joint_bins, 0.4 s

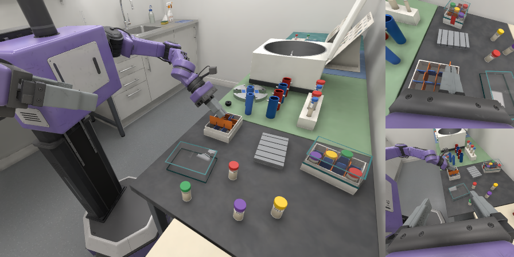R joints 143 108 74 135 105 89 -54, 350 -246 337, 36 74 -57, 91 -40 6, 94. L joints 61 50 108 120 11 75 36, 567 106 97, 72 -23 -65, -30 -95 1, 1. Torso joints 714. Camera 643 -482 482, -25 76 -61, 96 26 -6

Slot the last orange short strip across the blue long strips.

128 128 128 128 128 128 128 255 125 128 126 127 125 124 131 0 128
